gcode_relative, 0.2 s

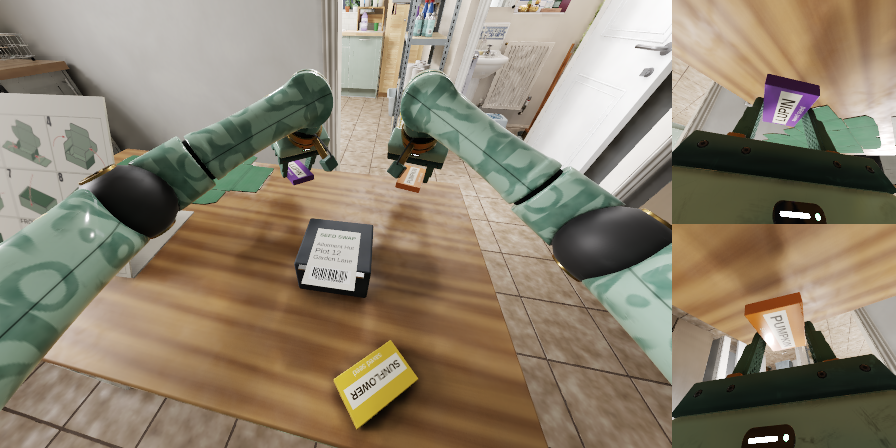R 772 -130 75, 45 -16 -88, 34 94 0, 54. L 770 154 76, 41 30 -86, -58 81 1, 54. Base. Camera 281 8 357, 73 7 -68, 10 -100 0

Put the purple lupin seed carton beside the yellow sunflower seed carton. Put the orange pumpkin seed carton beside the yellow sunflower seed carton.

T1 G91 G1 X-39.8 Y-15.7 Z9.0 A-0.1 B0.8 C3.3 S51.6
T2 G91 G1 X-39.2 Y10.2 Z9.9 A-0.1 B0.9 C-6.4 S52.0
